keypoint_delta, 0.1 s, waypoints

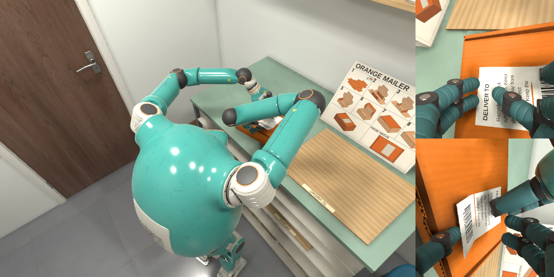R 148 861 823, 62 63 46, 45 -77 45, 49, tips 0 -36 145, 12 31 146, -12 28 147. L 205 878 881, 57 78 -26, -68 27 -68, 14, tips 0 17 146, 12 -14 147, -12 -14 146. Base. Camera 979, -9 75 65, 99 12 0

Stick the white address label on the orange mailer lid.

R495498495500499500496509496t500505501i500497500m500500500 L501508500496504500503501506t500504502i500501500m500500500 B500500500
